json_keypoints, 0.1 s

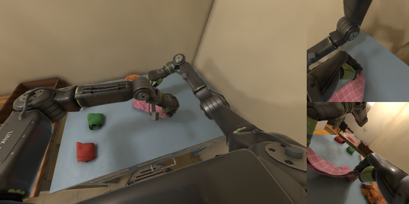R 527 -117 925, -6 44 -90, -12 89 44, 0, tips 14 41 124, 22 52 126, 4 48 126, -13 47 122, -27 49 110. L 336 -167 927, 0 -7 -100, 3 100 -7, 0, tips 12 -44 124, 22 -51 126, 4 -51 126, -13 -47 122, -28 -48 109. Base. Head -15 52. Camera 96 -21 1374, 59 -16 -79, -26 -97 0
{"right": {"points": [534.6, -170.0, 1032.9, 528.1, -126.1, 921.0, 525.8, -108.3, 929.9], "thumb": [14.2, 41.5, 124.5], "index": [21.6, 52.0, 126.2], "middle": [4.1, 48.2, 126.0], "ring": [-12.7, 46.6, 121.7], "little": [-27.3, 48.7, 109.5]}, "left": {"points": [336.7, -158.5, 1046.7, 336.5, -156.6, 926.3, 335.9, -176.6, 927.7], "thumb": [12.4, -43.8, 123.6], "index": [22.1, -50.8, 125.8], "middle": [4.5, -50.5, 126.5], "ring": [-12.9, -47.3, 122.0], "little": [-27.9, -48.4, 109.2]}, "base": [0.0, 0.0, 0.000], "head": [-0.263, 0.909]}

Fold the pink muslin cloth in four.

{"right": {"points": [529.6, -183.9, 1054.6, 528.8, -139.6, 942.6, 528.8, -121.4, 951.7], "thumb": [21.7, 84.7, 97.3], "index": [18.2, 24.6, 112.0], "middle": [5.1, 34.5, 118.0], "ring": [-12.7, 46.5, 121.7], "little": [-28.0, 49.4, 109.5]}, "left": {"points": [337.2, -139.9, 1068.6, 336.4, -139.7, 948.1, 335.2, -160.0, 949.8], "thumb": [21.9, -84.2, 97.9], "index": [17.3, -22.9, 110.4], "middle": [4.9, -35.2, 117.4], "ring": [-12.9, -47.2, 122.0], "little": [-27.8, -48.4, 109.2]}, "head": [-0.265, 0.909]}
